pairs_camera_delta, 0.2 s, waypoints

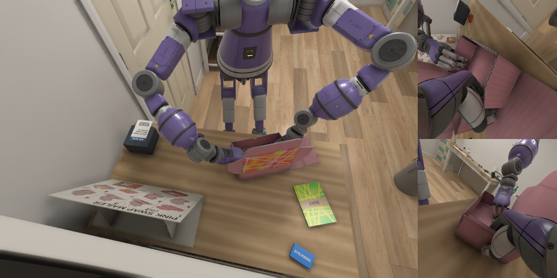R 112 99 872, 24 50 83, 96 -25 -13, 15, tips 15 38 123, 21 68 124, 4 69 124, -13 69 121. L 307 101 878, 26 83 48, 96 -20 -18, 0, tips 25 -35 105, 20 -49 106, 6 -46 63, -10 -43 56. Base. Camera 828, -10 -53 -84

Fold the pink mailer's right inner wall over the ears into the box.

R: position x=+6 y=+3 z=+4 rotation rx=+0.3 ry=-0.5 rz=-0.1 grip=-14 thumb thumb_x=+4 thumb_y=+29 thumb_z=-14 index index_x=+0 index_y=-10 index_z=-3 middle middle_x=+0 middle_y=-6 middle_z=-2 ring ring_x=+0 ring_y=-4 ring_z=-1 | L: position x=+2 y=+5 z=+9 rotation rx=-0.4 ry=-0.6 rz=+0.6 thumb thumb_x=+0 thumb_y=+1 thumb_z=+0 index index_x=+0 index_y=-1 index_z=+0 middle middle_x=+0 middle_y=+0 middle_z=+1 ring ring_x=+0 ring_y=+1 ring_z=+0 | base forward=+0 left=+0 turn_left=+0.0
